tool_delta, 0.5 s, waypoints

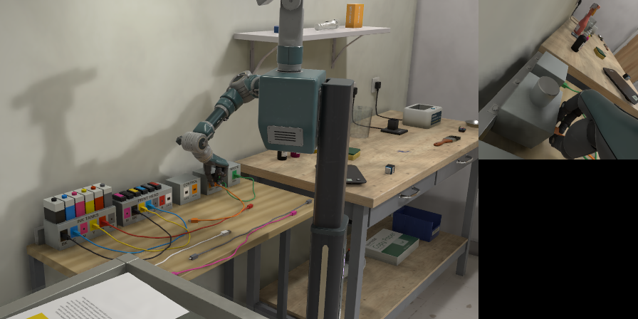R -81 693 1990, 2 99 12, 70 -10 71, 7, tips 13 35 124, 23 58 126, 4 55 125, -10 43 56, -22 42 51. Base. Camera 746, 1 29 96, 100 -2 0

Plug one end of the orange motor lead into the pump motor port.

R500500500500501500493t506530487i497483493m501486492r500500500l501499501 B500500500
